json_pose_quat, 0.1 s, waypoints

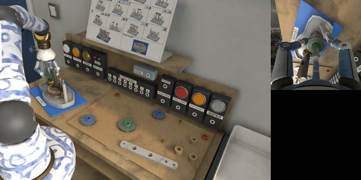R 472 424 116, 0 0 -100, 96 -29 0, 49, tips 0 -32 146, 29 16 146, -28 16 146. Base. Camera -122 -467 685, 72 43 -55, 54 -84 7
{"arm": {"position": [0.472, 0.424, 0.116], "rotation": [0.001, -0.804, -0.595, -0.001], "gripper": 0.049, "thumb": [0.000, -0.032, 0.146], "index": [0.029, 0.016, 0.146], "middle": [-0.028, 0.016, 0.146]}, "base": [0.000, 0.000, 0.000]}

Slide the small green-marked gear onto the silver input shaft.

{"arm": {"position": [0.472, 0.424, 0.107], "rotation": [0.002, -0.803, -0.595, -0.005], "gripper": 0.035, "thumb": [0.000, -0.021, 0.143], "index": [0.015, 0.007, 0.141], "middle": [-0.014, 0.009, 0.141]}}
